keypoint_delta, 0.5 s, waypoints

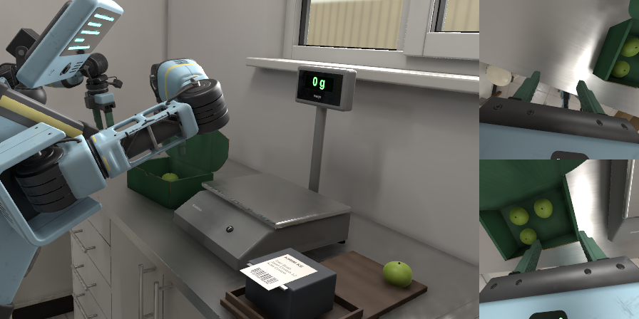R -172 299 1247, 10 99 9, 62 1 -79, 69. L -429 294 1456, 12 99 12, 69 0 -73, 69. Base. Camera 464, 1 25 97, 100 -5 0

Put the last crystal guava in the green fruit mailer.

R635478378526500505509496493 L500500500 B500500500
